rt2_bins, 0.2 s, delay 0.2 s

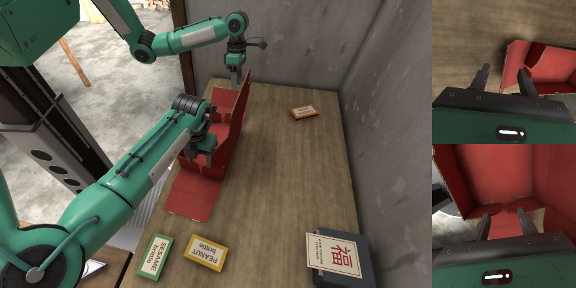R 438 -111 82, 1 1 -100, 97 -25 1, 53. L 547 226 124, 3 -25 -97, -26 -94 23, 54. Base. Camera 534 -484 633, -7 62 -78, 100 7 -3

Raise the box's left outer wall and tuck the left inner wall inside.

0 128 128 128 128 128 128 127 128 126 101 102 120 124 129 128 128 128
